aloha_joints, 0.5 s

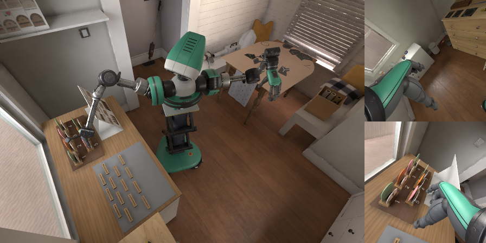R joints 11 125 -53 92 99 -78 145, 155 -712 231, 3 -12 -99, -95 -33 1, 62, tips 14 -6 124, 15 99 125, 6 43 74, -10 40 66, -21 39 59. L joints 123 76 -59 100 93 -115 23, 343 393 591, 0 0 -100, -100 0 0, 96, tips 15 12 123, 21 -106 124, 4 -106 125, -13 -107 122, -28 -104 102. Torso joints 342. Base. Camera 912 -343 1268, -57 23 -79, 30 95 6
[2.144, 1.334, -1.033, 1.741, 1.620, -2.002, 0.409, 1.00, 0.015, 0.012, 0.123, 0.021, -0.106, 0.124, 0.004, -0.106, 0.125, -0.013, -0.107, 0.122, -0.028, -0.104, 0.102, 0.187, 2.182, -0.926, 1.602, 1.729, -1.366, 2.534, 0.65, 0.014, -0.006, 0.124, 0.015, 0.099, 0.125, 0.006, 0.043, 0.074, -0.010, 0.040, 0.066, -0.021, 0.039, 0.059, 0.342, 0.000, 0.000, 0.000]

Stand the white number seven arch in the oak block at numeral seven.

[2.144, 1.333, -1.033, 1.740, 1.620, -2.001, 0.409, 1.00, 0.015, 0.012, 0.123, 0.021, -0.106, 0.124, 0.004, -0.106, 0.125, -0.013, -0.107, 0.122, -0.028, -0.104, 0.102, 0.170, 2.164, -0.875, 1.590, 1.726, -1.397, 2.548, 0.65, 0.015, -0.006, 0.124, 0.015, 0.098, 0.125, 0.006, 0.043, 0.074, -0.010, 0.040, 0.065, -0.021, 0.039, 0.060, 0.342, 0.000, 0.000, 0.000]
